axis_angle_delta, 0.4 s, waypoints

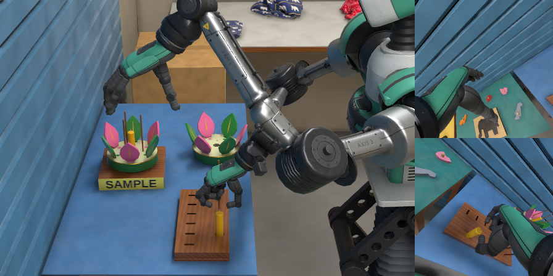R 420 -7 904, 5 0 -100, 100 0 5, 20, tips 17 22 106, 17 71 108, 7 44 74, -10 40 66, -22 39 59. L 556 246 1306, 1 0 -100, -100 0 -1, 96, tips 15 12 123, 21 -106 124, 4 -106 125, -13 -107 122, -28 -104 102. Base. Camera 396 1381 1831, 3 -88 -47, -100 -3 -1

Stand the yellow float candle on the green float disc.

right position: 0.1 0.1 -3.3; rotation: 0.17 -0.98 0.10 0.5; gripper: 2.0; thumb: 0.0 -0.1 0.0; index: 0.0 -0.1 0.0; middle: 0.0 0.0 -0.1; ring: 0.0 0.1 -0.1; little: 0.0 0.1 0.0
left position: 0.0 0.0 0.0
base: 0.0 0.0 0.0
